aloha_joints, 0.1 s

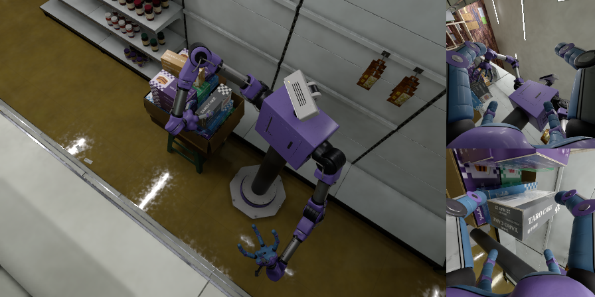R joints -38 139 112 -84 106 18, 285 -474 1045, -75 -18 -64, -61 58 54, 176, tips 0 -97 179, 97 0 179, 0 98 179, -98 0 179. L joints 13 22 57 -86 146 -125, 505 296 1016, -1 -74 67, 48 59 65, 175, tips 0 97 179, 98 0 179, 0 -98 179, -98 0 179. Camera 803 264 2510, -31 -29 -91, -76 65 5
[0.227, 0.389, 0.986, -1.505, 2.543, -2.181, 0.90, 0.000, 0.097, 0.179, 0.098, 0.000, 0.179, 0.000, -0.098, 0.179, -0.098, 0.000, 0.179, -0.656, 2.422, 1.957, -1.468, 1.852, 0.307, 0.90, 0.000, -0.097, 0.179, 0.097, 0.000, 0.179, 0.000, 0.098, 0.179, -0.098, 0.000, 0.179]

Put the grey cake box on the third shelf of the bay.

[0.226, 0.389, 0.988, -1.504, 2.541, -2.179, 0.90, 0.000, 0.097, 0.179, 0.098, 0.000, 0.179, 0.000, -0.098, 0.179, -0.098, 0.000, 0.179, -0.655, 2.331, 2.001, -1.557, 1.857, 0.361, 0.90, 0.000, -0.098, 0.179, 0.098, 0.000, 0.179, 0.000, 0.098, 0.179, -0.097, 0.000, 0.179]
